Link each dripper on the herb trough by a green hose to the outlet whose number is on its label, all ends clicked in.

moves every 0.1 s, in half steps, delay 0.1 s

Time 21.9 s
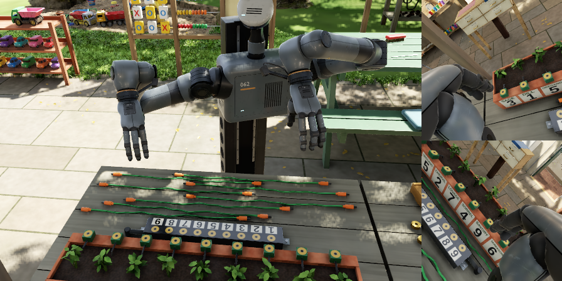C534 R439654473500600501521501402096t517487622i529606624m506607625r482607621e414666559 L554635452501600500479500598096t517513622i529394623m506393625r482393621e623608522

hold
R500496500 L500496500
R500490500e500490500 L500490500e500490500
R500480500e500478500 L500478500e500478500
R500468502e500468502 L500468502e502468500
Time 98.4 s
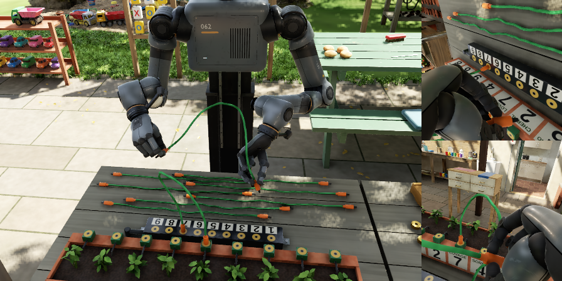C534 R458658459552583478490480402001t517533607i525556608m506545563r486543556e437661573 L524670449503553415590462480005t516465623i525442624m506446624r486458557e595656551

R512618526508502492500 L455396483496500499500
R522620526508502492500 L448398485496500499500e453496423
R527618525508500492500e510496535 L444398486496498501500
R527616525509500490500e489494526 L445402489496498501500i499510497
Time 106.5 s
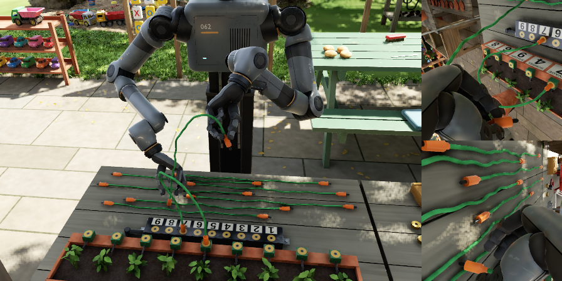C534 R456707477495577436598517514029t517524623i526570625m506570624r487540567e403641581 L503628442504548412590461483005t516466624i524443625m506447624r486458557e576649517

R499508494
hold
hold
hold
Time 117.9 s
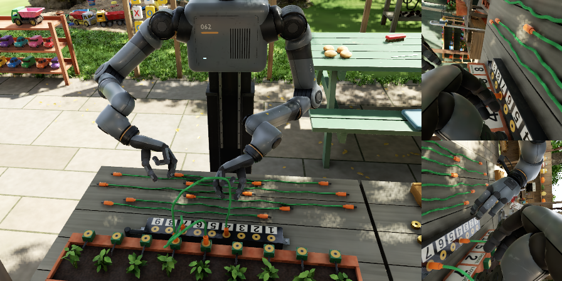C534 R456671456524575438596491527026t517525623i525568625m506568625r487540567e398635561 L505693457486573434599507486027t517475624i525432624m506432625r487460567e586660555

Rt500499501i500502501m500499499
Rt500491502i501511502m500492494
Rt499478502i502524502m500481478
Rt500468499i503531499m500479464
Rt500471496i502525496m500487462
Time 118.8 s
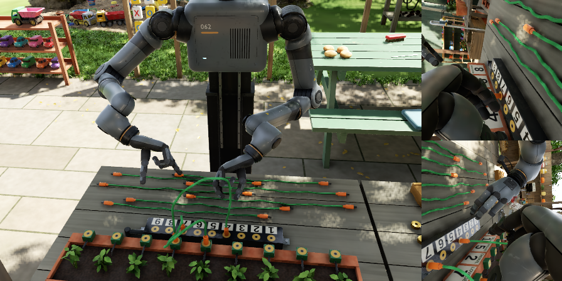C534 R456671456524575438596491527068t517488622i529601625m506544577r487540567e398635561 L505693457486573434599507486027t517475624i525432624m506432625r487460567e586660555

hold
hold
R477510511507522496500t500504502i500501500 L520496501501502496500t500501500i500498500m500498500
R454522522513542489500t500514502i499496500 L542492504499504494500t500502500
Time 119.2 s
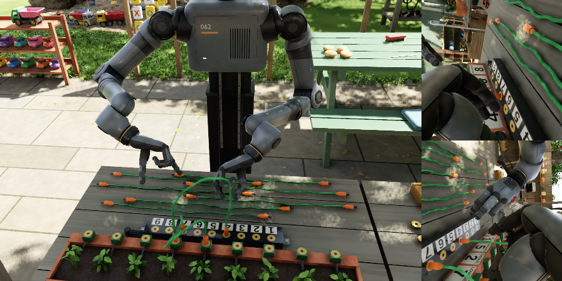C534 R455671456523575438596491525069t517487622i529601625m506544575r487540567e398635561 L505693457486573434599507486027t517475624i525432624m506432625r487460567e586660555

R441528529516554483500t500517499i499490500 L556488506498504491500
R435528529519560482500t500514496i499489499 L560486507498506491500t500501500e544482507
R433532529521562482500t500511489i499490494 L561488505500506492500
R432532526520562484500t500512486i499489487 L561488503500506492500
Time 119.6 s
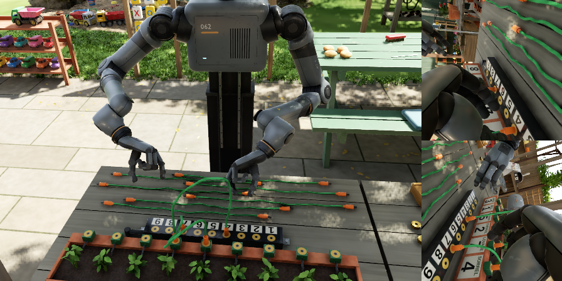C534 R441677462508582443596479482045t517506620i528590625m506544575r487540567e397635575 L518690458488574433598500482030t517477624i526430624m506430625r487460567e594657556

R432532526518562484500t500511489i499489485 L561488503499506489500
R431532528519562482500t500510494i499490490 L561488505499506489500
R433534529519562482500t500509498i499490496e549536551 L561488505500504492500
R431532528520562484500t500505499i499490499e562546542 L561488505500504492500
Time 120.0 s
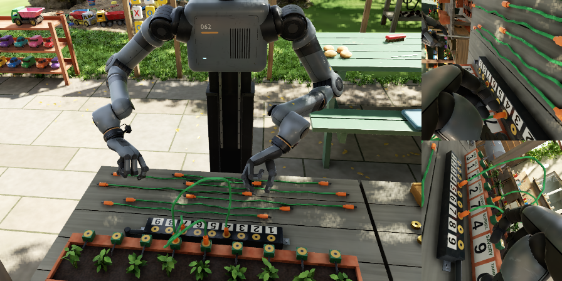C534 R426684468495589455575473439024t517519608i527576609m506544575r487540567e401637589 L531688459490574433597493478030t517477624i526430624m506430625r487460567e605651557

R429534528520562484500i499495500 L561488503499506489500
R429534528521564482500i499496500 L561488503499506489500e537470509
R430534526521564482500 L561486503498506491500e532472512
R430534526521562482500t500502501 L561488505500506492500
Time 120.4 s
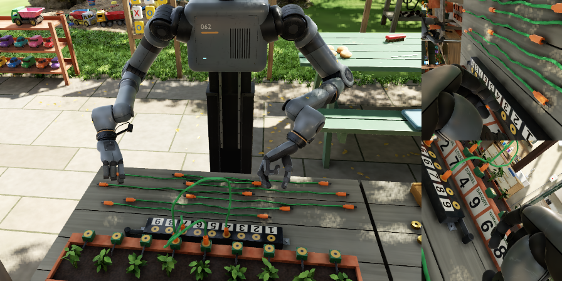C534 R411691474490596473536478409016t517523607i526568609m506544575r487540567e414646596 L544685460492574433596486474030t517477624i526430624m506430625r487460567e613645558

R433536529520562484500t500501500 L561488505500506492500
R441536529520562484500t501503499i500495498m500500499r500500499 L561488505499504489500
R458536529518558484500t500501500i500499500 L555488503498504491500
R474534529518550486500t500503499i500498499 L549490504500504492500
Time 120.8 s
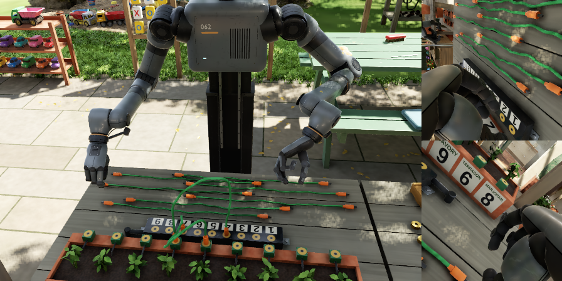C534 R398699481494599491490490401012t517525607i526564608m506544575r487540567e426653595 L557682461495574432593480471030t517477624i526430624m506430625r487460567e620638561

R488528524513536491500t500501501i500502501 L537492501499504494500
R498520516510524494500m500500501 L524496502
R500512508505512497500 L512498501
Ri500501500
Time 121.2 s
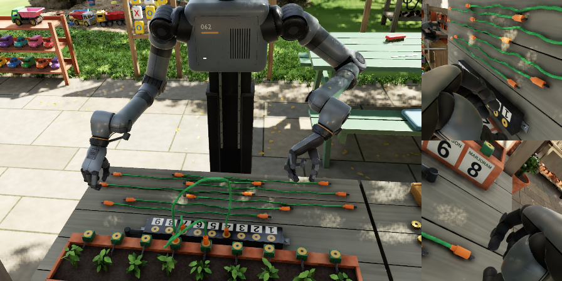C534 R396704486500600500466500406011t517527608i526565609m506544575r487540566e434657592 L564681461495574432592477468030t517477624i526430624m506430625r487460567e624633563

R500500500
hold
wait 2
R510522486
R517546471500502500500
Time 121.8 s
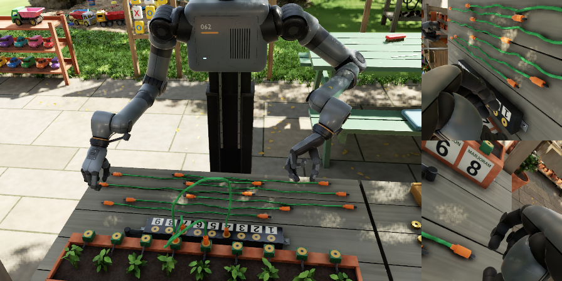C534 R396704486500600500466500406011t517527608i526566609m506544575r487540566e434658592 L564681461496574432592477469030t517477624i526430624m506430625r487460567e624633563

R521556466
R517556471
R511550482
R504540491
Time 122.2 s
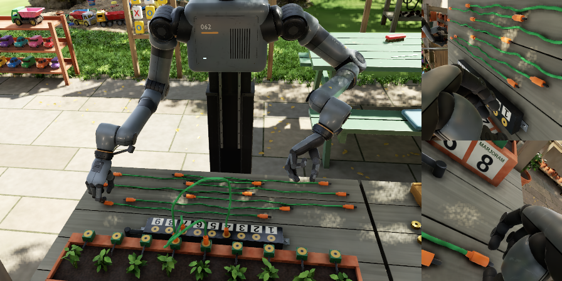C534 R400715480500600500465500406011t517527608i526566609m506544575r487540566e437660586 L564681461496574432592477469030t517477624i526430624m506430625r487460567e624633563

R503528497
R502518499
R500508500
hold
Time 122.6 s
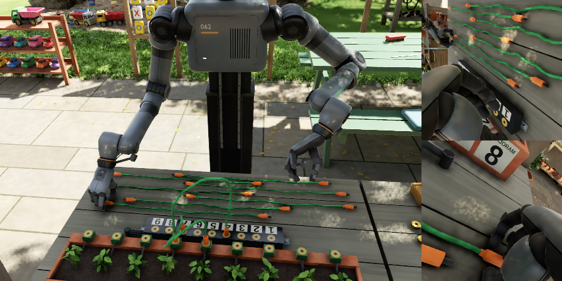C534 R400721479500600500465500406012t517527607i526566609m506544575r487540566e438660584 L564681461496574432592477469030t517477624i526430624m506430625r487460567e624633563

hold
Rt500502500i500498500
Rt500505500i500495500
hold
Ri500496501
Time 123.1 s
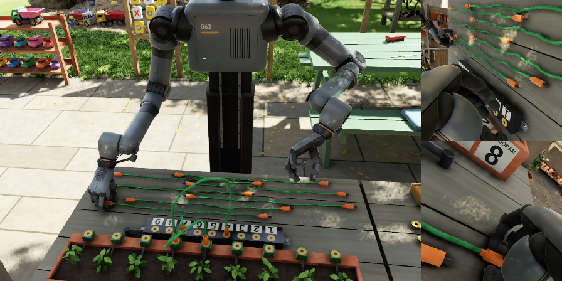C534 R400721479500600500465499406007t517529607i525563608m506544575r487540566e438661584 L564681461496574432592477469030t517477624i526430624m506430625r487460567e624633563

Ri500496501
Ri500496501
Rt500501500i500495500
Rt500500499i500498499
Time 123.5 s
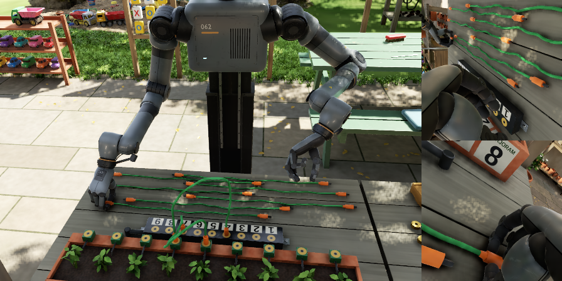C534 R400721478500600499465499406003t517532607i525559609m506544575r487540566e438661584 L564681461496574432592477469030t517477624i526430624m506430625r487460567e624633563

Rt501506497i500494496m500500497r500500498
Rt502512495i499490494r500500497
Rt502513494i499488493m500500497r500500497
Rt502513495i499488494m500500497r500500497
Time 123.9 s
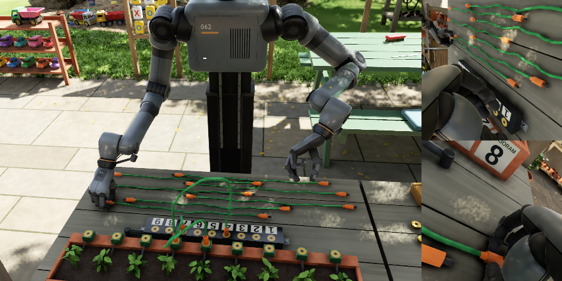C534 R400721478500600499465499406001t517533606i525557607m506544573r487541564e438661584 L564681461496574432592477469030t517477624i526430624m506430625r487460567e624633563

Rt503513495m500500497r500500497
Ri499488494m500500497r500500497
Rm500500497r500500497
hold
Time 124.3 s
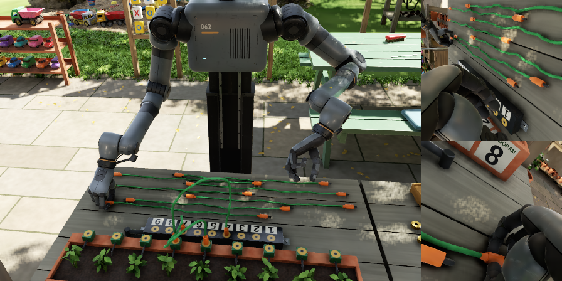C534 R400721478500600499465499406000t516534606i525556608m506544569r487541560e438661584 L564681461496574432592477469030t517477624i526430624m506430625r487460567e624633563

Rm500500497r500501497
R500500502
R500486502m500500497
R502466500r500501499
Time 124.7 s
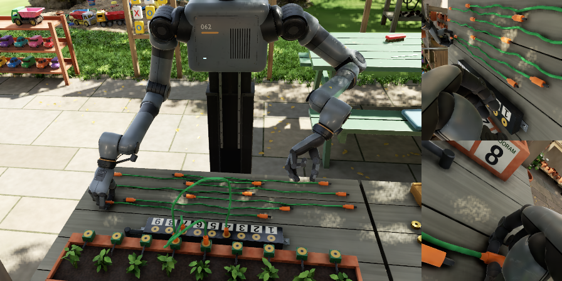C534 R400721479500600500465500406000t516534606i525556608m506544566r487541557e438661584 L564681461496574432592477469030t517477624i526430624m506430625r487460567e624633563

R512446493499498498500
R526434486497498497500
R543424476495496495500
R556416466493492494500
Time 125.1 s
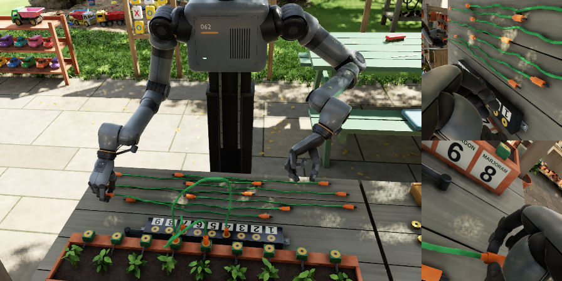C534 R404709476501600498466499406000t516534606i525556608m506544564r486542557e438660585 L564681461496574432592477469030t517477624i526430624m506430625r487460567e624633563

R563412460492492492500
R566410459490492491500
R566410459490490491500
R566410459490490491500e490500467
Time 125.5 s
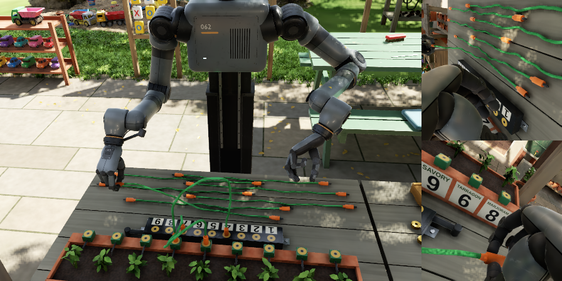C534 R418690468507599491472494404000t516534606i525556608m506544564r486542556e439661581 L564681461496574432592477469030t517477624i526430624m506430625r487460567e624633563

R568410459490492491500e476496463
R568410459492492492500
R567410463492492490500
R568406467490490489500
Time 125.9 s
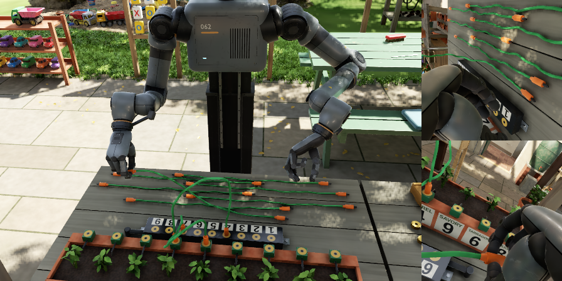C534 R433671459514598485477489403000t516534606i525556608m506544564r486542556e436661573 L564681461496574432592477469030t517477624i526430624m506430625r487460567e624633563

R568406474490490491500 L500500500
R567404479490492491500 L496502501
R566404483490492491500 L488504505
R565402485490492491500e498488440 L480506507
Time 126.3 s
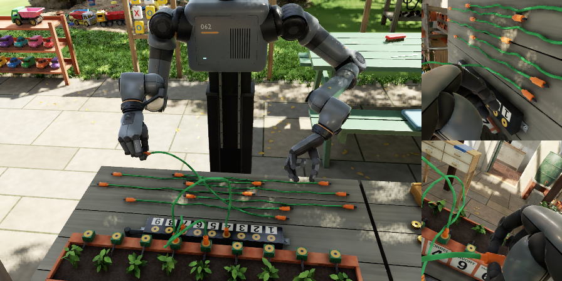C534 R447650453521596479483483403000t516534606i525556608m506544564r486542556e438661561 L563681461496574432592477469030t517477624i526430624m506430625r487460567e624633563

R567402486490490491500e493484435 L467508510
R567402486490490491500e490478432 L457512514
R565404485490492491500e499474430 L453514517
R561408486490492491500t505513494m500501499r500501500 L451514517
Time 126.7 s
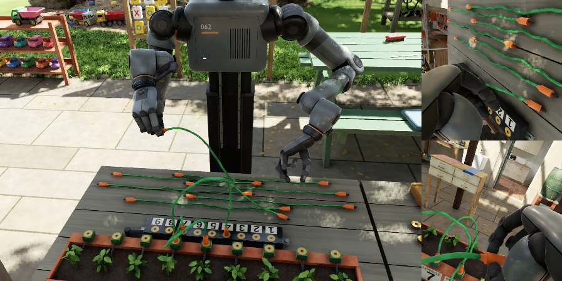C534 R462629450528592474488476404000t516534606i525556608m506544564r486542556e437657547 L556684464496574432592477469030t517477624i526430624m506430625r487460567e622636563

R557418487490490489500e509474436 L450516519
R548428487490490489500e489470446 L452516519
R538442489492492492500e487474460 L454514518
R527456490491494494500 L457510514
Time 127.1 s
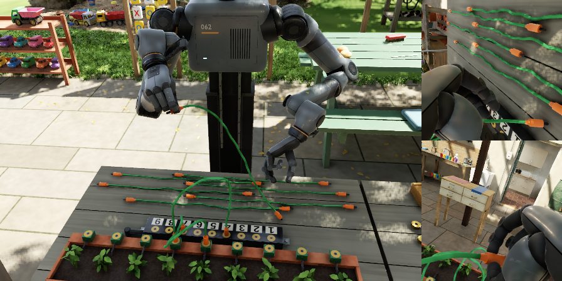C534 R474612447536588470492471405000t516534606i525556608m506545563r486543556e437651534 L545687467496574432592477469030t517477624i526430624m506430625r487460567e618641563

R518470492493494494500 L469508511
R514480495 L482506506
R507490498499498498500 L493504502
hold
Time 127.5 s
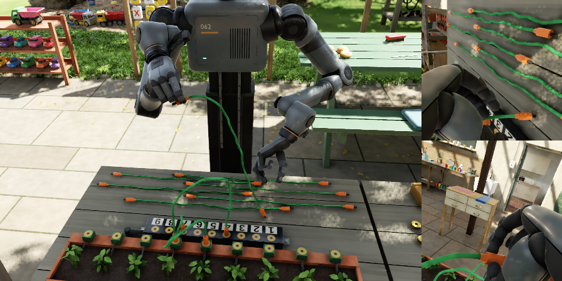C534 R478606446539586468495468406000t516534606i525556608m506545563r486543556e438648529 L540688469496574432592477469030t517477624i526430624m506430625r487460567e614644563

L500500502
hold
hold
hold
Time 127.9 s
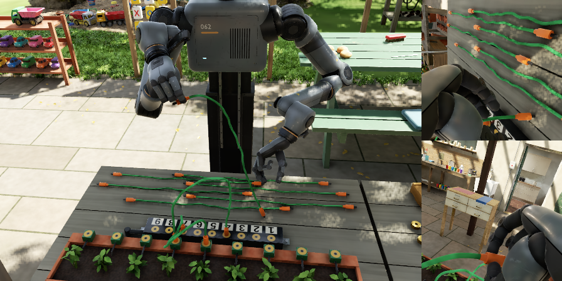C534 R478606446540586468495467406000t516534606i525556608m506545563r486543556e438648529 L539689470495574432592477469030t517477624i526430624m506430625r487460567e614644563

hold
L484522504495502497500
L471544507491502494500e468526515
L466554506487500493500
